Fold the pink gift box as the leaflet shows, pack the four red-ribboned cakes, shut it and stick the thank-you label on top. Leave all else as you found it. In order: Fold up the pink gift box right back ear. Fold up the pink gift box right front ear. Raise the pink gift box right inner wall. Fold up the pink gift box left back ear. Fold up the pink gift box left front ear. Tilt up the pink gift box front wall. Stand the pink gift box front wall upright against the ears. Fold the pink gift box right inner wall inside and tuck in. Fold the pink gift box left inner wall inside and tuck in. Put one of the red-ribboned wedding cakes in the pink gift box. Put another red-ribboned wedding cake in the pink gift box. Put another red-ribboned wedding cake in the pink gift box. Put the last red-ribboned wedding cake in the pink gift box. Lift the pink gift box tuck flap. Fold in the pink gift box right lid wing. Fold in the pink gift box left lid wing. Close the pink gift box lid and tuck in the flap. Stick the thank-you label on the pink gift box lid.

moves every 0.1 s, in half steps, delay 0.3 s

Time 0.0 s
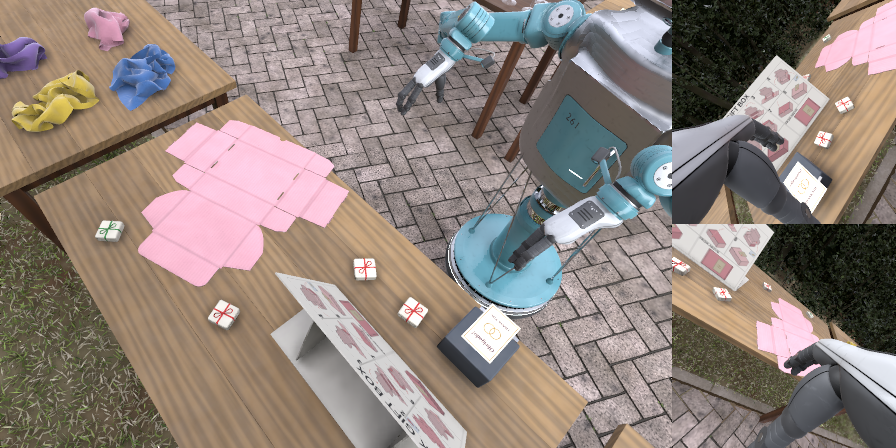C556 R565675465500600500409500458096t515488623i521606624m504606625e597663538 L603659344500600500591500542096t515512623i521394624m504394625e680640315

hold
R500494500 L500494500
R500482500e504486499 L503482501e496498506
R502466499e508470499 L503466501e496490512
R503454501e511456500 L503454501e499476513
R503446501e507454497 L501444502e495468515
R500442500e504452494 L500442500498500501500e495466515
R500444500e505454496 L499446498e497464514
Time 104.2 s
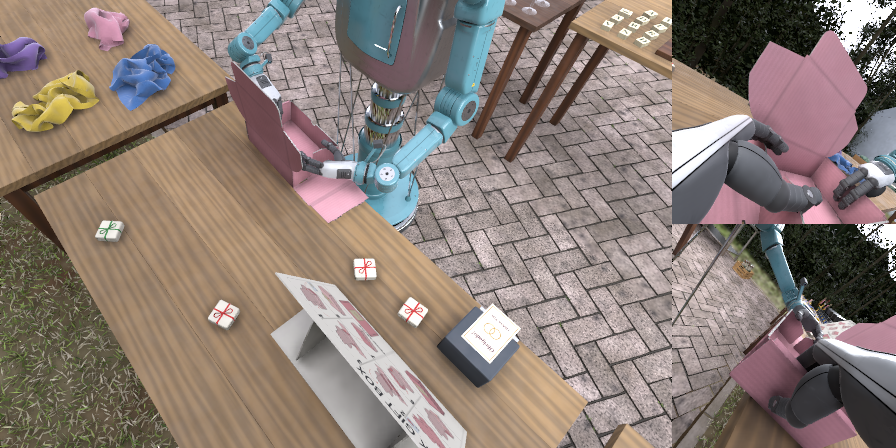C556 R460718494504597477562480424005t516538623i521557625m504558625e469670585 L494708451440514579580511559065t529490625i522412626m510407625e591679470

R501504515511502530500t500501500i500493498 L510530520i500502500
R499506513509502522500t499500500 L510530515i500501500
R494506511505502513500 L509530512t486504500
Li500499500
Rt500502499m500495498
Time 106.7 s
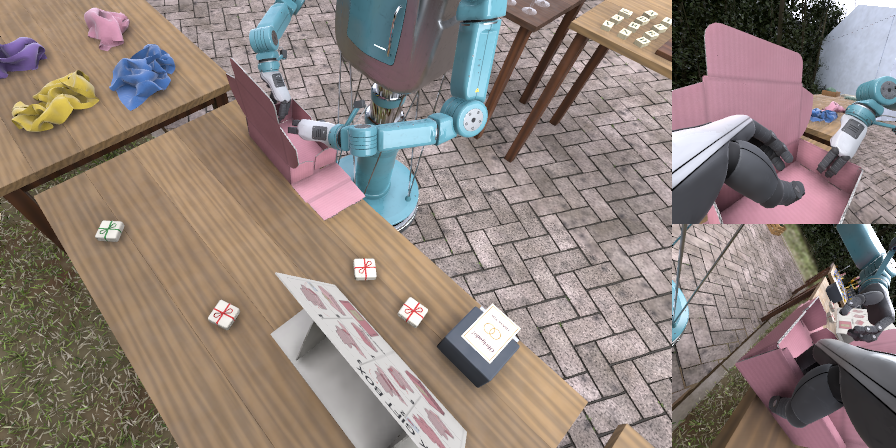C556 R461718497473595486562506421004t516538622i521558625m503557625e471670590 L486694462478564574597518513026t515473625i521432626m504433625e589671449

L476500526469522493500
L475504529469522493500
L473506530469524493500
L473506530470524494500
L472504528468522495500
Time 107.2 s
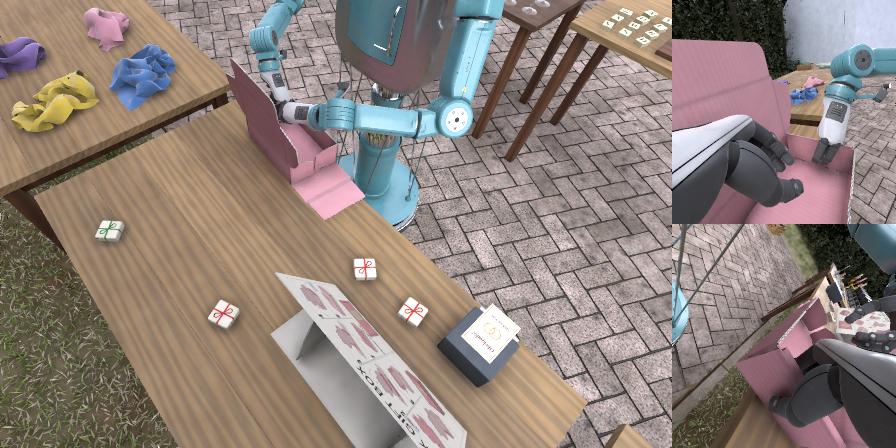C556 R461718497473595486562506421004t516538622i521557625m503557625e471670590 L481693467497583556599512488021t515471625i521436626m504435625e576667443

L473506525468522495500
L473506523469524493500
L470506522469524493500
L467506521469522493500
L467508521470522494500
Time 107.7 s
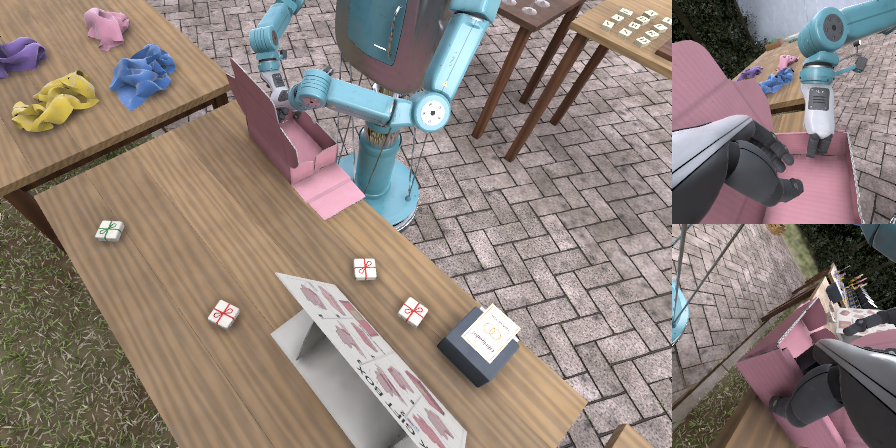C556 R461718497473595486562506421004t516538622i521558625m503557625e471670590 L475695474511595530594500466021t515471625i521436626m504435625e561662443

L467508519470524494500
L464510518468524495500
L464510518467524493500
L467510521469522493500e441460529
L464510529474520495500e438448528
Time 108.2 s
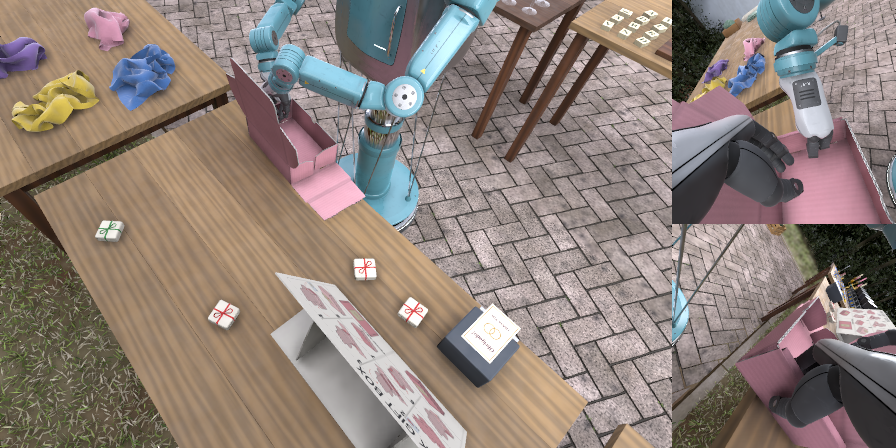C556 R461718497473595486562506421004t516538622i521557625m503557625e471670590 L467697478521598500585482450021t515471625i521436626m504435625e545655447

L450512543482514498500e433440543
L444516554491508499500e434444562
L449522552e449460567
L465522537e467476553
L483514517
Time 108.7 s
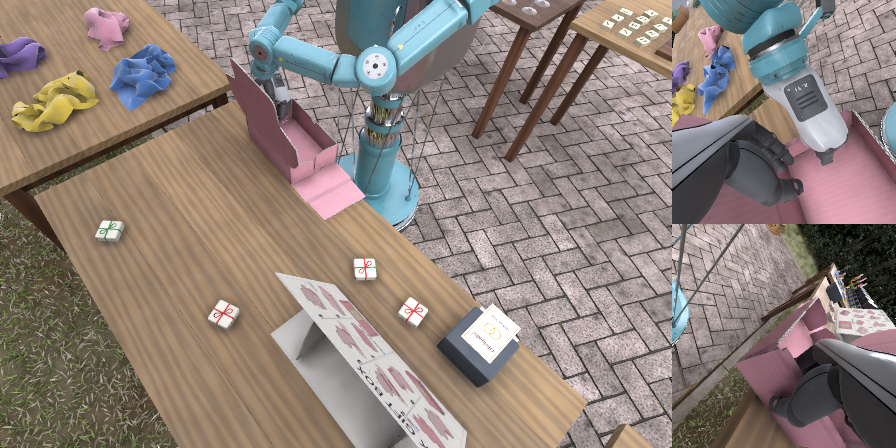C556 R461718497473595487562506421004t516538623i521557625m503557625e471670590 L457700484523593472573465442021t515471625i521436626m504435625e528643456

hold
hold
hold
L495502504500498500500
L490504508498496501500
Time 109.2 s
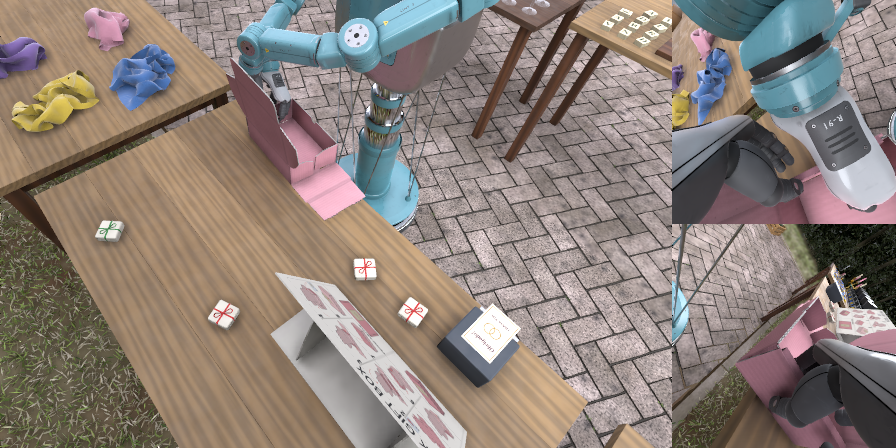C556 R461718497473595486562506421004t516538622i521557625m503557625e471670590 L449703491523593471572464441021t515471625i521436626m504435625e520637467

L492510507e491492516
L496514501e494492511
L499516498e497500508
Rt500513495i499490497 L499518498e499506509
L501520497e500506506
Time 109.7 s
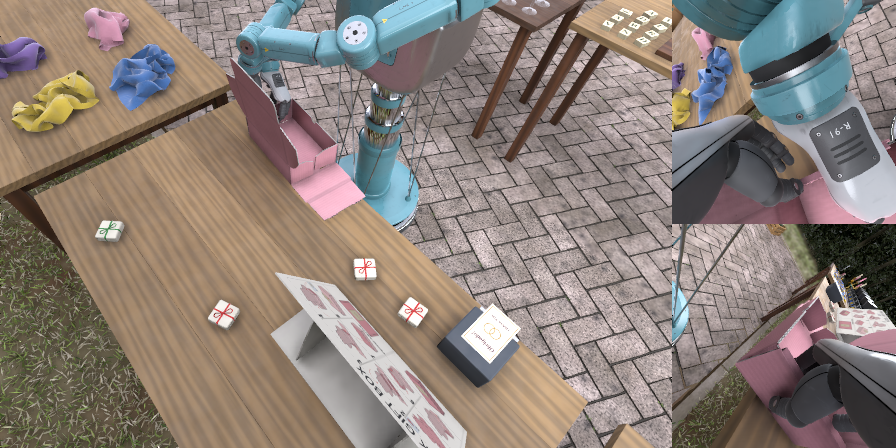C556 R461718497473595486562506421004t515538622i521557625m503557625e471670590 L448704493523593471574464443021t515471625i521436626m504435625e519636470

Le501506502
hold
Lt501496499
Lt501495499
L503518492
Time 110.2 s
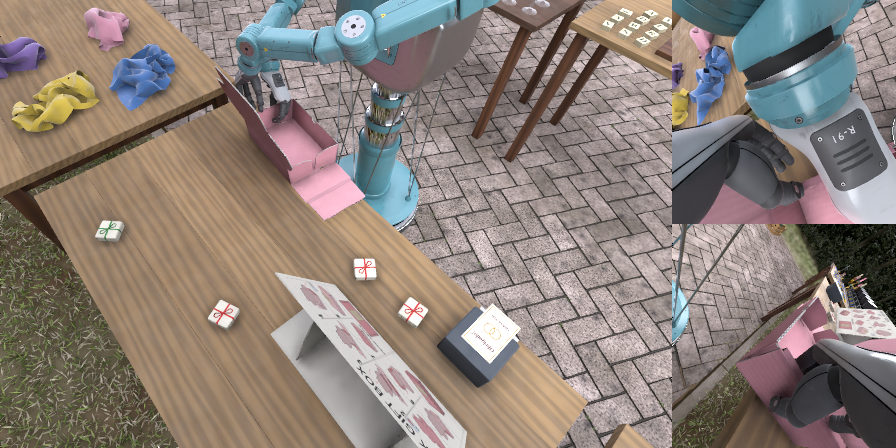C556 R461718497473595486562506421004t515538622i521558626m503558625e471670590 L447705493523593470573463443024t514474625i521436626m504435625e518635472

L503520492t501494500
L505524490
L506528487t502493499
L508532486
L507534484t502492499
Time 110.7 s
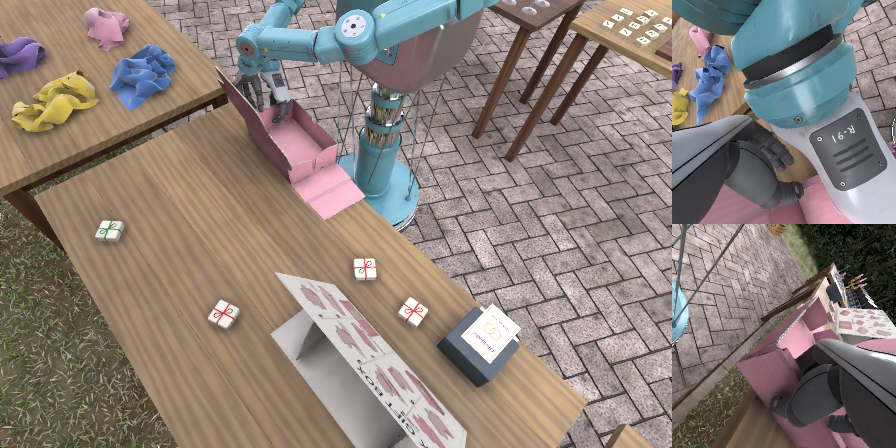C556 R461718497473595486562506421005t515538622i521558626m503558626e471670590 L447705493523593470573463443024t514474625i521436626m504435625e518635472

L507538484
L509540484t503492500
L511544483t503491500
L512548480
Lt503490500
